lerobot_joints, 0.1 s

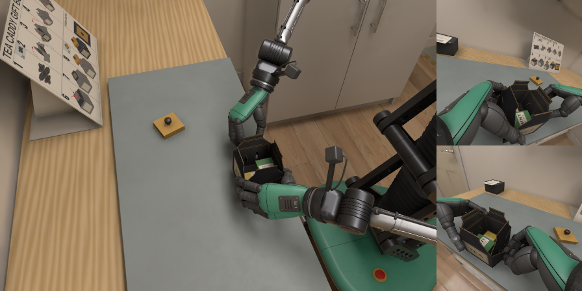R joints 55 49 -77 99 53 -32 57, 505 -68 58, -9 49 -87, 99 17 0, 1, tips 15 41 122, 21 57 125, 4 58 125, -12 59 122, -27 61 109. L joints 32 41 -53 94 67 -21 45, 517 34 74, -1 -82 -57, -100 1 0, 91, tips 15 8 124, 21 -99 125, 5 -97 126, -12 -98 122, -28 -93 108. Torso joints 313. Base. Camera 712 455 742, -14 -62 -77, -97 25 -2
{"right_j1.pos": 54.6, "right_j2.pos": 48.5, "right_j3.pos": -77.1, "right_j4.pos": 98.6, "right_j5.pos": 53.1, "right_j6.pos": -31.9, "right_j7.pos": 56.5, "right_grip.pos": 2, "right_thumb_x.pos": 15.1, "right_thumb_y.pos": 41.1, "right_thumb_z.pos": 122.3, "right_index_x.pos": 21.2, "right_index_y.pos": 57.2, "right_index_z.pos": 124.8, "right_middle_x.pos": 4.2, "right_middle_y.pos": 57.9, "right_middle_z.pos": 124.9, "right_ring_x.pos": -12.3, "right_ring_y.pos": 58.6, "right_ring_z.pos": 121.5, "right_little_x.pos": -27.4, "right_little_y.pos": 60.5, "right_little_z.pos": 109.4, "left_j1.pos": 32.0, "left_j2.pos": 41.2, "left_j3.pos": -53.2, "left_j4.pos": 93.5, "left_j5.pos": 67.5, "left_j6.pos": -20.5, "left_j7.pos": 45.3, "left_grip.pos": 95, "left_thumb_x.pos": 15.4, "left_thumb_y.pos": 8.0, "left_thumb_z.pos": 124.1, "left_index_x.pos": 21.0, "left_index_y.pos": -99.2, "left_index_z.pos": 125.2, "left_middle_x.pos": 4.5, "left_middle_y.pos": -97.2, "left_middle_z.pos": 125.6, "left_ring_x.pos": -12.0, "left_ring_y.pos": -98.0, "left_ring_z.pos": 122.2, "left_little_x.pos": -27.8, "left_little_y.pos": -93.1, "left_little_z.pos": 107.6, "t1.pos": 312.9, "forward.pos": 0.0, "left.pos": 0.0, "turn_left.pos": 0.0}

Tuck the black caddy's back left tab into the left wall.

{"right_j1.pos": 60.5, "right_j2.pos": 46.4, "right_j3.pos": -81.7, "right_j4.pos": 90.6, "right_j5.pos": 81.6, "right_j6.pos": -29.9, "right_j7.pos": 24.3, "right_grip.pos": 5, "right_thumb_x.pos": 15.3, "right_thumb_y.pos": 37.1, "right_thumb_z.pos": 123.7, "right_index_x.pos": 21.2, "right_index_y.pos": 58.0, "right_index_z.pos": 124.5, "right_middle_x.pos": 4.2, "right_middle_y.pos": 57.8, "right_middle_z.pos": 124.7, "right_ring_x.pos": -12.4, "right_ring_y.pos": 58.1, "right_ring_z.pos": 121.5, "right_little_x.pos": -27.3, "right_little_y.pos": 60.5, "right_little_z.pos": 108.4, "left_j1.pos": 32.0, "left_j2.pos": 41.1, "left_j3.pos": -53.6, "left_j4.pos": 93.1, "left_j5.pos": 68.1, "left_j6.pos": -20.5, "left_j7.pos": 44.7, "left_grip.pos": 80, "left_thumb_x.pos": 12.9, "left_thumb_y.pos": -7.8, "left_thumb_z.pos": 126.9, "left_index_x.pos": 20.5, "left_index_y.pos": -90.8, "left_index_z.pos": 126.5, "left_middle_x.pos": 4.3, "left_middle_y.pos": -89.2, "left_middle_z.pos": 125.6, "left_ring_x.pos": -12.0, "left_ring_y.pos": -96.5, "left_ring_z.pos": 122.5, "left_little_x.pos": -27.8, "left_little_y.pos": -93.0, "left_little_z.pos": 107.6, "t1.pos": 312.7, "forward.pos": 0.0, "left.pos": 0.0, "turn_left.pos": 0.0}
